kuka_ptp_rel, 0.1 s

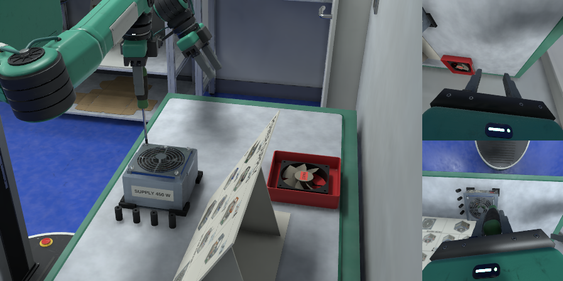R joints 95 33 -84 121 -82 96 -104, 449 -82 263, 0 0 -100, -22 98 0, 29. L joints 93 51 -98 128 54 -75 79, 563 184 202, 57 -5 -82, 8 100 0, 50. Torso joints 679. Base. Camera 859 -1146 795, -19 84 -52, 98 22 0

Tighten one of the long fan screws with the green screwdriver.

R: PTP_REL {A1 0.57, A2 0.05, A3 -0.68, A4 -0.02, A5 0.17, A6 -0.66, A7 11.50}
R: GRIP(0.0)
L: PTP_REL {A1 0.02, A2 -0.01, A3 0.02, A4 -0.03, A5 0.05, A6 -0.01, A7 -0.03}
